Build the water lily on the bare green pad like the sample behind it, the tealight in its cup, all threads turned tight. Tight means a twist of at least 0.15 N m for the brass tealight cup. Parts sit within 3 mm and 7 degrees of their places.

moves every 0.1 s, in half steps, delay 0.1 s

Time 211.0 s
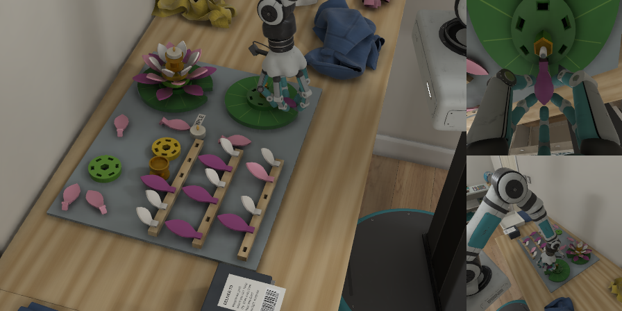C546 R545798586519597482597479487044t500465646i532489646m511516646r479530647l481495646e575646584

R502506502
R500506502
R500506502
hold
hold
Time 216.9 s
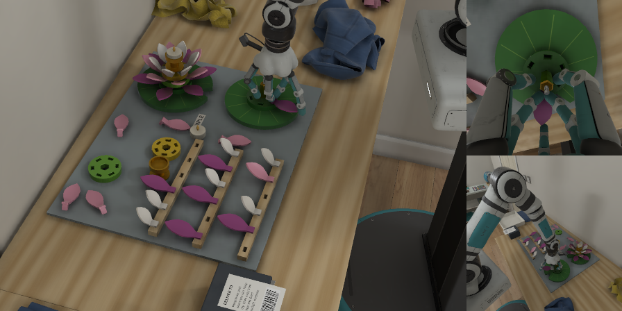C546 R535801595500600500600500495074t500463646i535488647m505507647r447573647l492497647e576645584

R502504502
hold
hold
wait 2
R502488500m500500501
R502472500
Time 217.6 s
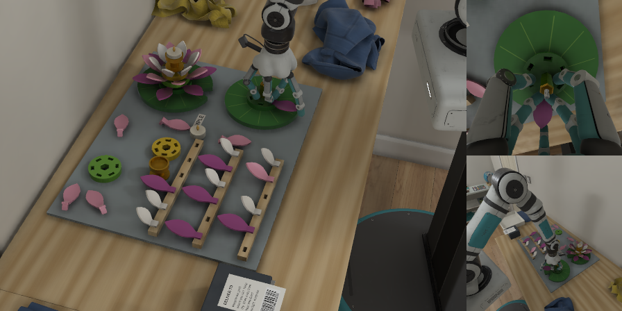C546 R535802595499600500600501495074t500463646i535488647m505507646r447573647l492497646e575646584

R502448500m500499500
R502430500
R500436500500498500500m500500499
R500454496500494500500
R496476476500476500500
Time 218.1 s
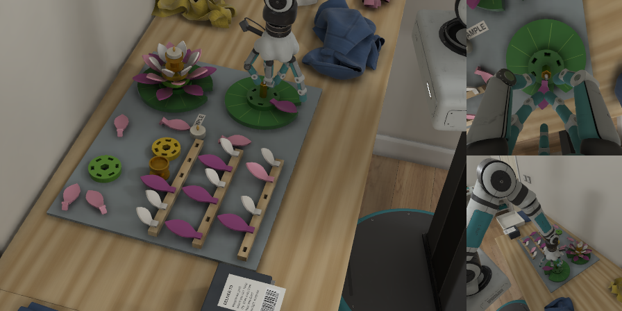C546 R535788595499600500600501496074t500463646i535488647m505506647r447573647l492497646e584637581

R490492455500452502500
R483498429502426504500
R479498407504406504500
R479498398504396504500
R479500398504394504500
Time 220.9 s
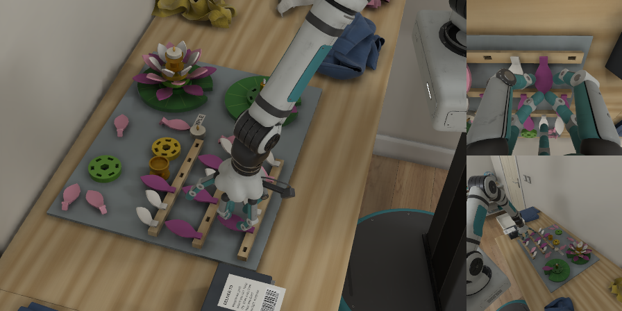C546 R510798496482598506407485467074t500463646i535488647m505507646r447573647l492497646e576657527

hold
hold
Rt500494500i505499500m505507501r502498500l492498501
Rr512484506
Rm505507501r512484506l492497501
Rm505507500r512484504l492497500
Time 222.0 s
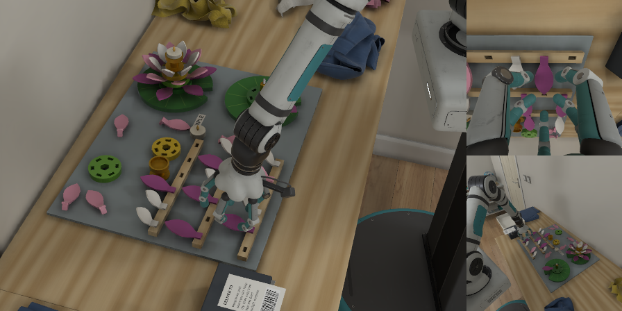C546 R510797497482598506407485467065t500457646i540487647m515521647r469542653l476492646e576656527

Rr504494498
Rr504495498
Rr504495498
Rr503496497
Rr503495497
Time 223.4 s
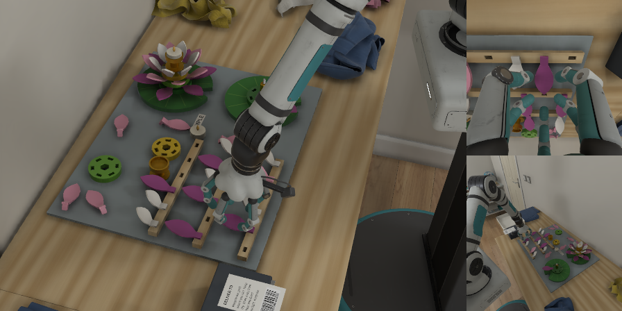C546 R510797497482598506407485467055t500457646i540487647m516521647r478530647l475492647e576656527

R500522504499500506500
R500526504
R496522504500500502500
R496516502
R500512502
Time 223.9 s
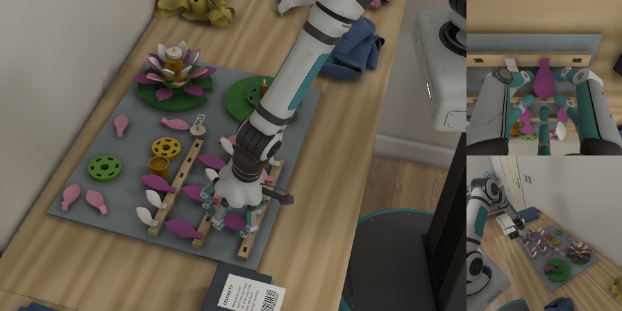C546 R509803497480598506407483467055t500457646i540487647m516521647r478530647l475492647e574660526

R500504502
R500500502
hold
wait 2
R502498502t500506500i495501500m496496500l506502500
hold
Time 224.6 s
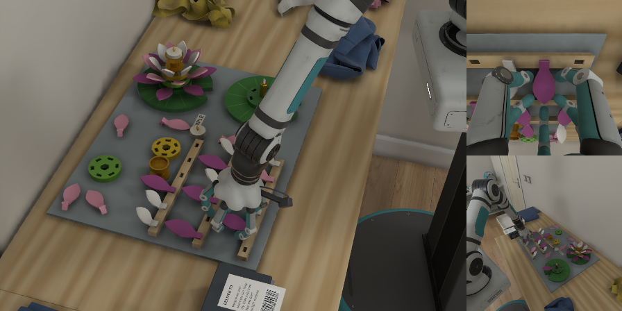C546 R509805497480598506407483467054t500458646i540487647m515520647r478530647l475492647e573661526

Rm497496500
hold
Rt500503500i496501499m498497499l503501499
Rt500504500i495502498m497495498l505501499
Rt500505500i493502498m497494498l506501499
Rt500506499i493502497m496493497l507501498
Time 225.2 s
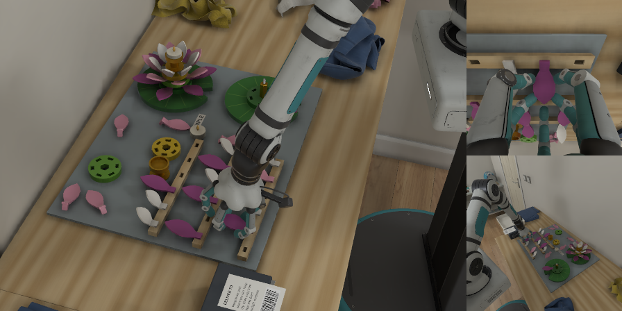C546 R509805497480598506407483467047t500463647i536489647m512517647r478530647l480493648e573661526

Ri492502498l508502497
Rt500505498m496493496l508502496
hold
hold
R500486502
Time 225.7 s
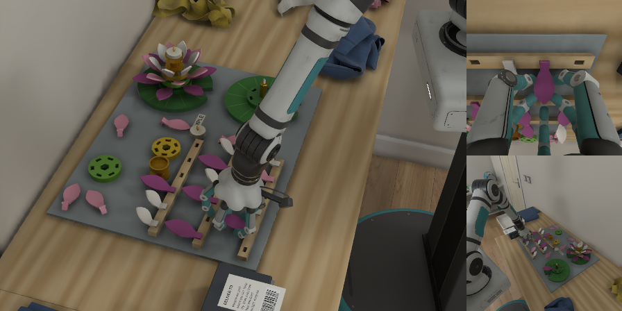C546 R509805497480598506407483467045t500464647i534489646m511516647r478530647l481494647e573661526

R500468502
R503444506498504500500
R507424515498510500500
R516420539496524496500
R526430568493542495500
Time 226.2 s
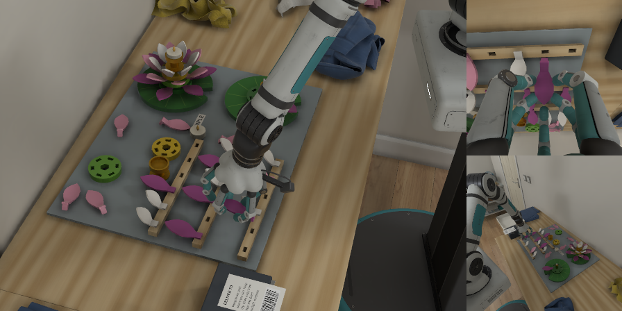C546 R510790501481598506404483476045t500465647i533490646m511516646r478530647l481494647e579650531

R535454595491562493500
R540476613491574489500
R543490619493580489500
R543496621495580490500
R543498621497580490500
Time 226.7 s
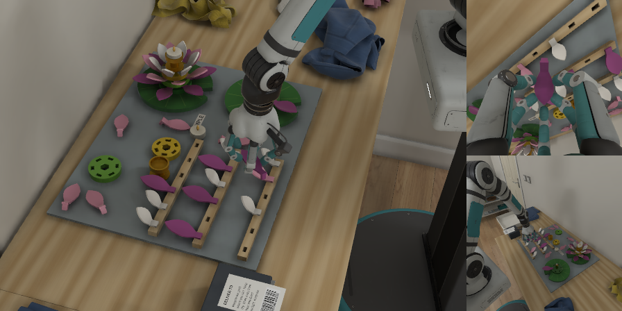C546 R521783530494600507410491543045t500465646i533490646m511516646r478530647l481494647e583639547

R543500621499580490500
R543500621503580490500
R543498621505580489500
R543498619507580489500
R545498620511580491500
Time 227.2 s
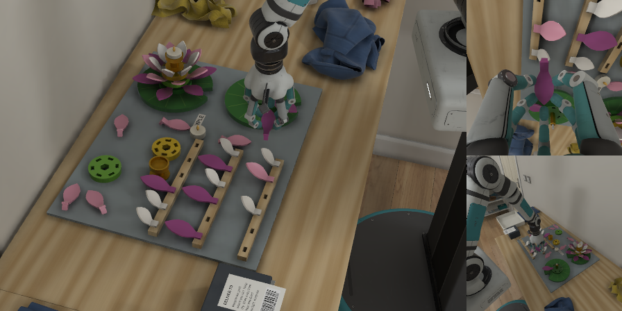C546 R532783560508599508459496591045t500465646i533490646m511516646r478530647l481494647e584636560

R545498620513580491500
R543500621515578491500
R541506621517578490500
R539516615519574492500
R533536595517562492500
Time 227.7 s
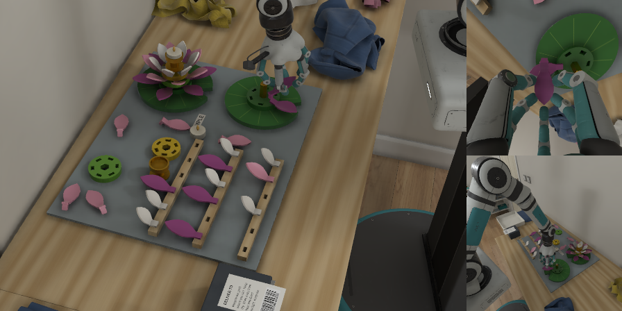C546 R544784593523597508532485594045t500465646i533490646m511516646r478530647l481494647e584637575

R527550572514546495500
R514548541510524497500
R506534518506508499500
R502516504
hold
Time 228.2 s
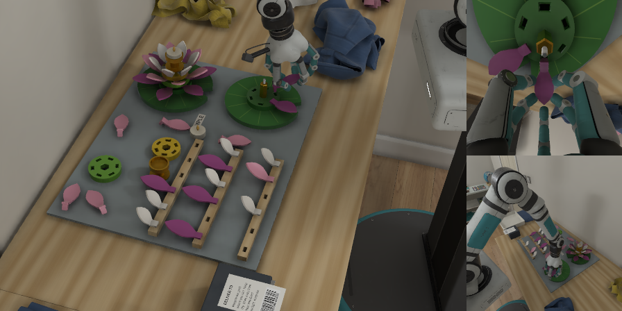C546 R549795606529595509557475578045t500465646i533490646m511516646r478530647l481494647e577645586

R502498498500500500500
R500498500
hold
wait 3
R502498498
hold
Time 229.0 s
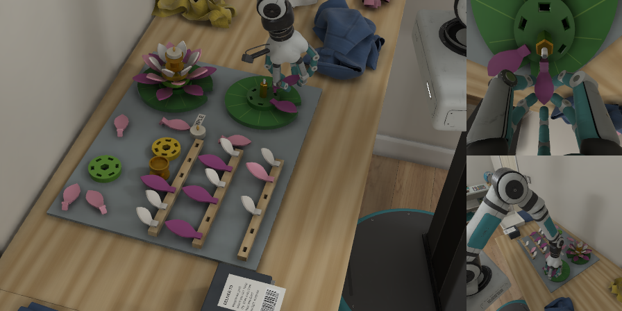C546 R549795606529595509557475578045t500465646i533490646m511516646r478530647l481494647e576645586

hold
hold
R502504502498500498500
R502510504
R504510504
R506508503
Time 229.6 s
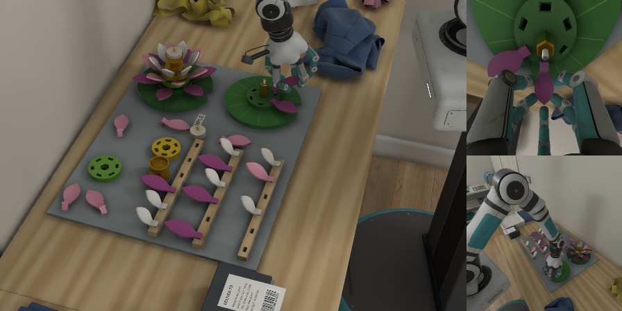C546 R549796606530595508557476578045t500465646i533490646m511516646r478530647l481494647e575646586

R506506501
R504506502
hold
hold
R502498500
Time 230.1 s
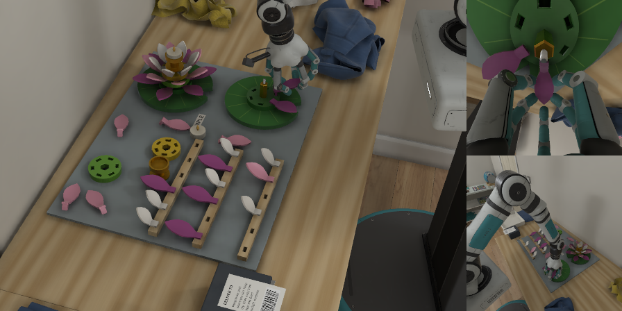C546 R550798606530595508557476579045t500465646i532490646m511516646r478530647l481494647e575648587

hold
R502500500
R502504500
R502508500
R502508500
R502506502
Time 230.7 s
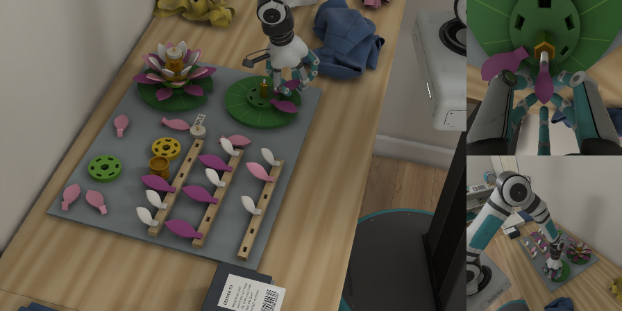C546 R550800606530595508557476579045t500465646i532490646m511516646r478530647l481494647e574649587

R502504502
R500504500
hold
hold
R502498502
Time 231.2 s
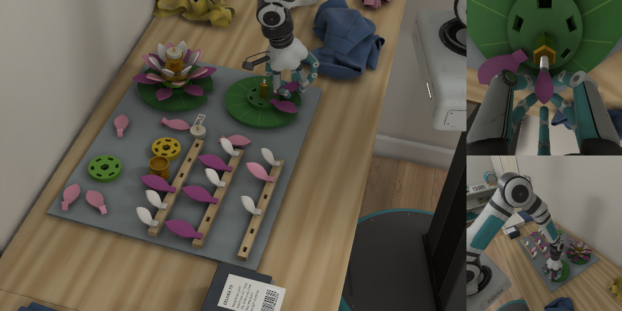C546 R550801606530595508557476579044t500466646i532490646m511516646r478530647l481494647e573649587

hold
Rt500493500i509497500m504506500l493498500
Rt500487500i510497500
Rt500483499i510497499m505507499l492497499
Rt500494500i506498500m504505500l494498500
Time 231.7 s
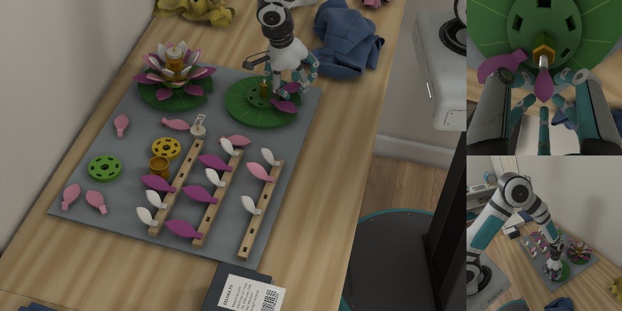C546 R550801606530595508557476579056t500454646i540487646m514521646r478530647l475492646e573649588

Rt500502500i501499500m502501500l498499500
Rt500506501i499500501m500499501l501500501
hold
Rt500502500
hold
hold
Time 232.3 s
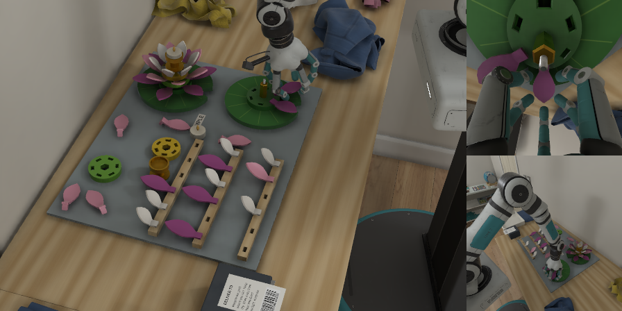C546 R550801606530595508557476579055t500457647i541487646m516521646r478530647l474492647e573649588

R498486498
R494470497
R491446495498496500500
R491428489496490500500
R477428470490468503500
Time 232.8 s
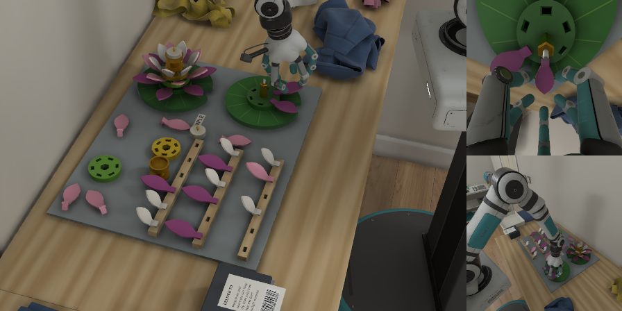C546 R548792605529595508555476580055t500457646i541487646m516521646r478530647l475492647e576645586

R463442449484444505500
R447466429481422508500
R436486415477406510500
R430494410479396512500
R431496408483394514500
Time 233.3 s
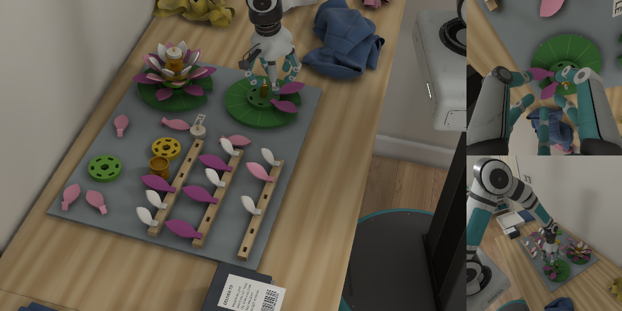C546 R534782588517598508493493600055t500457646i541487646m516521646r478530647l475492647e582638575

R433498408487394513500
R431500408491394513500
R431500408495394512500
R431502410499394512500
R431514410503394514500
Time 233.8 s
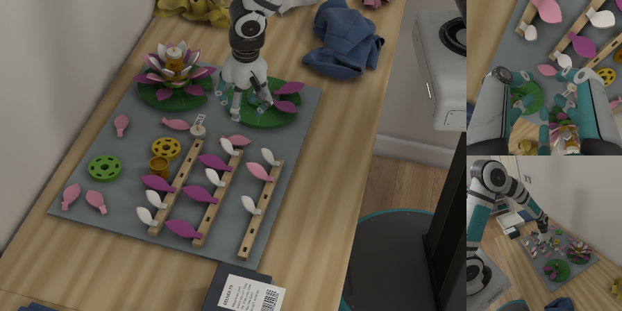C546 R512782559496600507408493538055t500457646i541487646m516521646r478530647l475492647e579640561

R434530414505398514500
R445552427507414511500
R459566446507434509500
R479556472505462508500
R493534491502486504500
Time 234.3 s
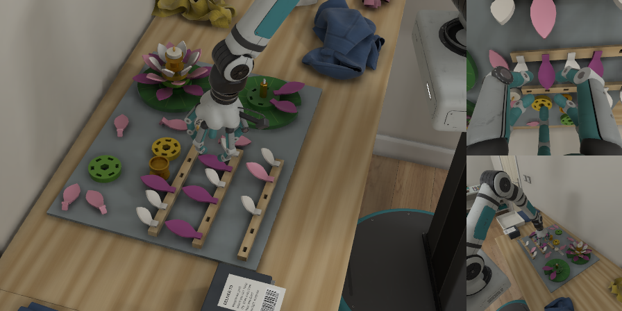C546 R498796541482598506406485468055t500457646i541487646m516521646r478530647l475492647e569652551

R500514500
hold
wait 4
R502498504
hold
hold
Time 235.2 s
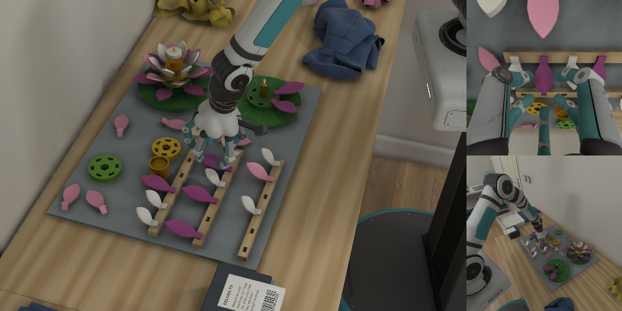C546 R497798541482598506407485467055t500457646i541487646m516521646r478530647l475492647e568654551

hold
R500508502
R500520504
R498524504
R498522504
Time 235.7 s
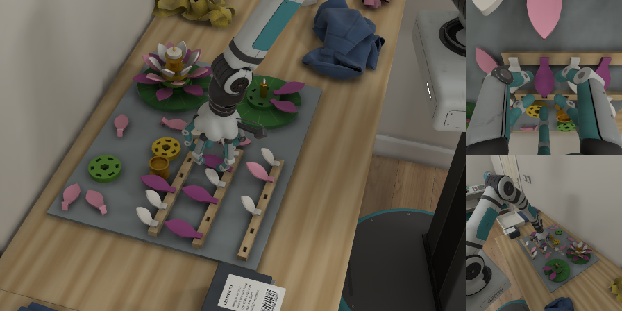C546 R497801542482598506407485467055t500457646i541487646m516521646r478530647l475492647e566656551

R498516502
R500512502
R500506502498498502500
R500502502
R502500502500500500500
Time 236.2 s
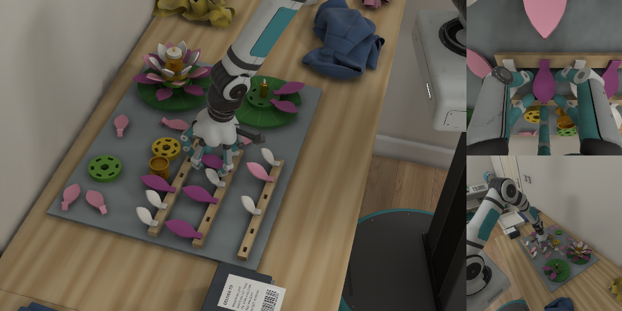C546 R496805542481598505407484467055t500457646i541487646m516521646r478530647l475492647e564659551

hold
hold
Rt500506500i494502500m496495500l506502500
hold
Rm497496500
hold
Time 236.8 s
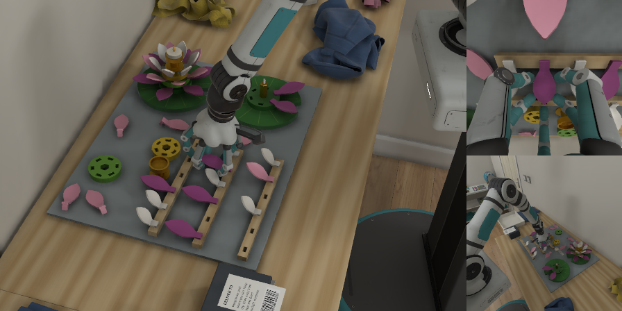C546 R496805542481598506407484467049t500462647i537488647m513518647r478530647l479493647e564659551

Rt500503500i497501500m498497500l503501499
Rt500504500i495501500m497496499l505501498
Rt500505500i494501500m497494498l506502497
Rt500506499i493501499m496494497l507502496
Rm496493496l508502496
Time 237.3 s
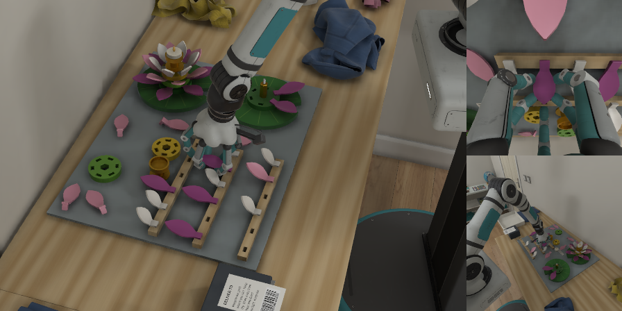C546 R497805542481598506407484467047t500463647i535489647m512517648r478530647l480494647e564659551

R500498502t500505498i493501497m496493495l508502495
hold
hold
R500484502
R500468502
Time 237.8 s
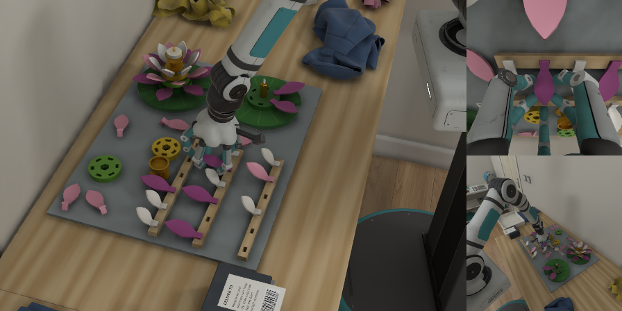C546 R496804542482598506407484467045t500465647i534489646m512516646r478530647l482494645e565658551

R503444506500502500500
R507424513500506500500
R520410538500520498500
R534410563500536496500
R544428588500550496500
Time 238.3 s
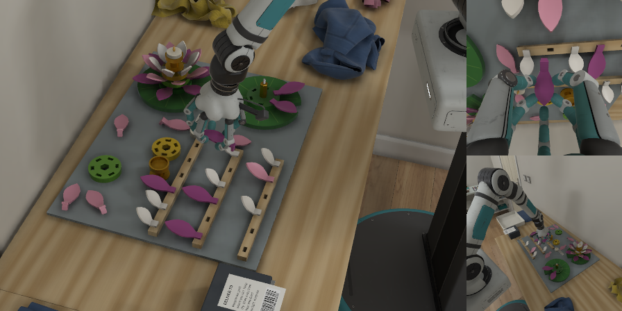C546 R500784549484598508403485481045t500465646i533489646m511515646r478530647l482494645e575644556

R552450608502558496500
R555474615502562496500
R557490615504564498500
R557498615506564499500
R557498615506564499500
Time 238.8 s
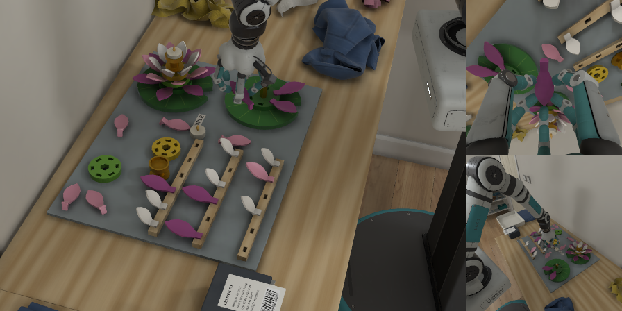C546 R515777580493598517408487538044t500466646i533489646m511515645r478530647l482494645e584636568

R557500615508564501500
R555500615510564503500
R555500613510562503500
R552504608510558503500
R544522588510548503500
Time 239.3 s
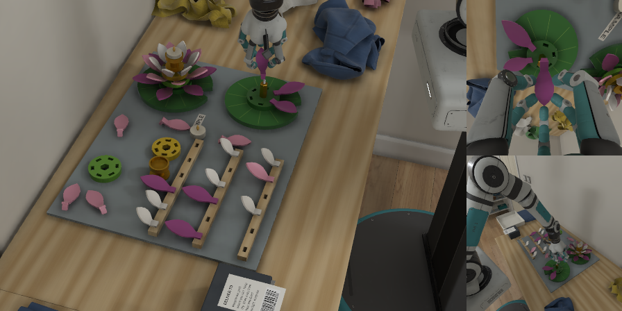C546 R529777608502597525441481578044t500466646i533489646m511515645r478530647l482494645e587635577

R532542563508534503500
R517562535506518501500
R507572511504508500500
R502558502
R502536500
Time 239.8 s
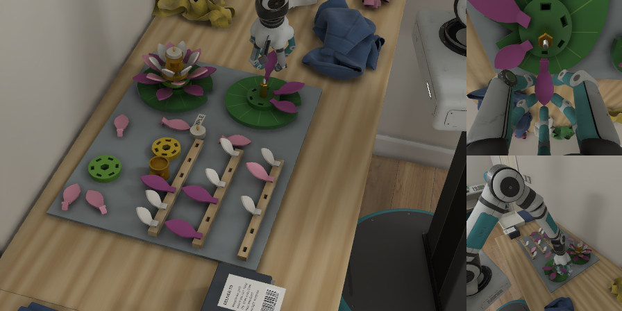C546 R534792620507596529461476589044t500466646i533489646m511515645r478530647l482494645e579642586

R502516500
hold
R502498500
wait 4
R502498498
hold
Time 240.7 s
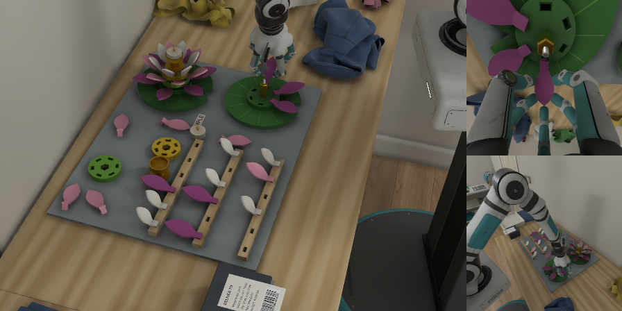C546 R534795620507595529460476589044t500466646i533489646m511515645r478530647l482494645e576646587

hold
hold
R502502502492500505500
R500506504489500507500
R503506506492502505500
R502506504
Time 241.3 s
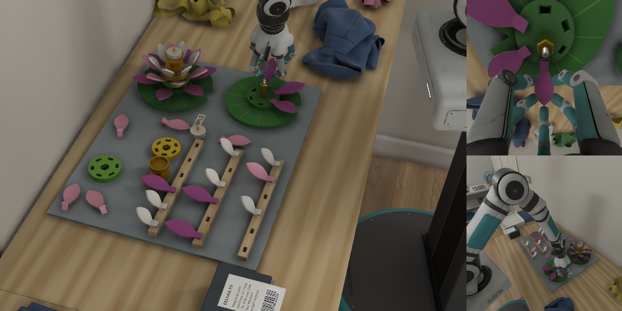C546 R534796620504597525461479590044t500466646i533489646m511515645r478530647l482494645e577645588

R502506504498500500500
R503506506
R502506504
R502504500
hold
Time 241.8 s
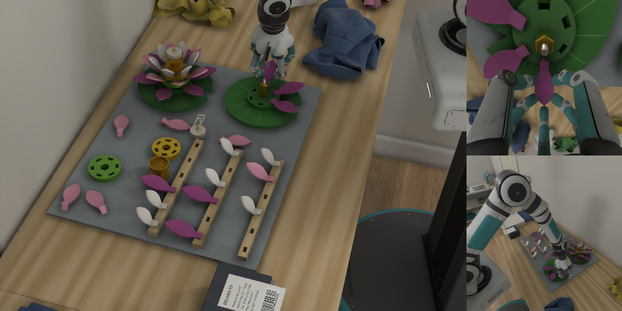C546 R535798621504597523462480590044t500466646i533489646m511515645r478530647l482494645e576647590

hold
hold
R502504502
R502508502
R500508500
R500506500
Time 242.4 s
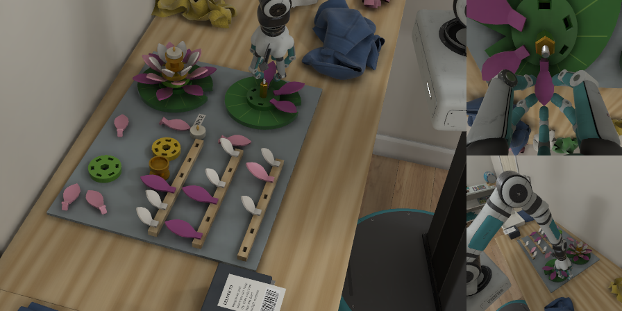C546 R535799621504597523461480590044t500466646i533489646m511515645r478530647l482494645e576648590

R502504500
R502502500
hold
hold
hold
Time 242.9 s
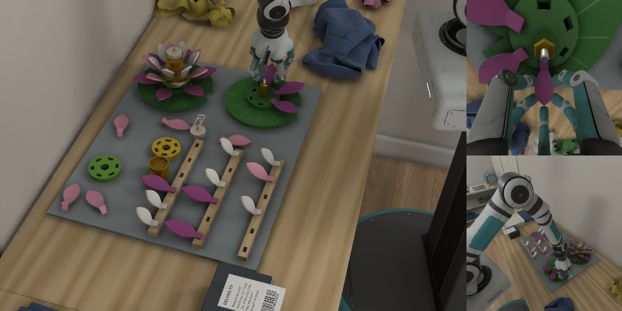C546 R534801621504597523461480590044t500466646i533489646m511515645r478530647l482494645e575649590

Rt500490500i511497500m505507499l492497499
Rt500485500i510497499
Rt500481499
Rt500496500i505498500m504506501l493498501
Rt500504500i500500501m501502502l498500502
Rt500508501m500500502l500500502
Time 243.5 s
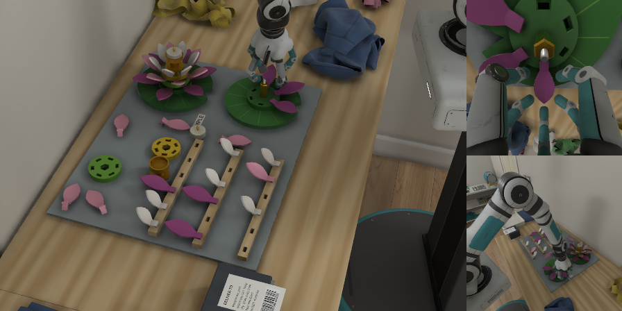C546 R534801621504597523461480590061t500450646i543486645m517523645r478530647l473491644e575649590

Ri498501501l502501502
Rm499498501
Rt500501500
Rm499499500l501500500
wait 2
R502486498
